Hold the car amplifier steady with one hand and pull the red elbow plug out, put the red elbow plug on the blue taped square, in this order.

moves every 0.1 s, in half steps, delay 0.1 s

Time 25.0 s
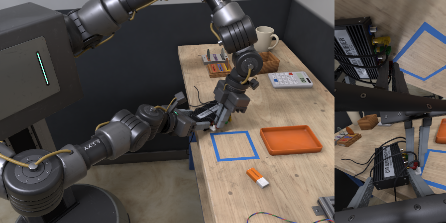C538 R522645427571542556562500421069e434610338 L536646419470595489534500406008e520542468

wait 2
L500502498
R500500502500498500500 L503500495499502498500
L504500493497502497500
R497500503 L507498489495502497500
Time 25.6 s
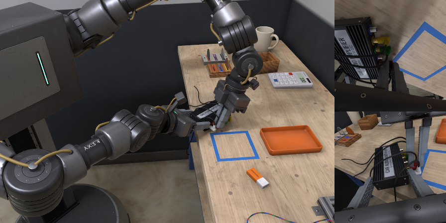C538 R523645427571543556562500421069e434610338 L536646419470595489534499406008e520542468

L507498487493502496500
R496500507500496500500 L509498488493500494500
R493500511 L510498486493500494500
L510496486493500494500
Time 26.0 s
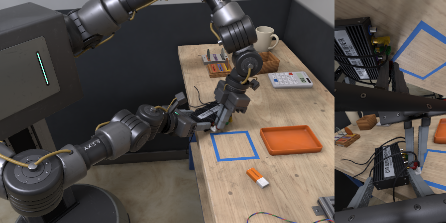C538 R523645426572543555561500421069e434610338 L536646418471595487533497406008e520542468

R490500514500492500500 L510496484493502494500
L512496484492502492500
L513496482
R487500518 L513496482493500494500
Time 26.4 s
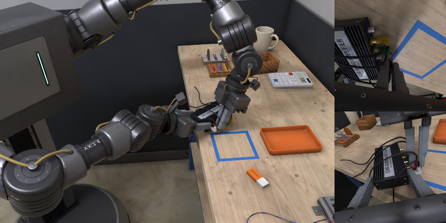C538 R523645426572543555561500421069e434609338 L537646417472595486532495405008e520542469

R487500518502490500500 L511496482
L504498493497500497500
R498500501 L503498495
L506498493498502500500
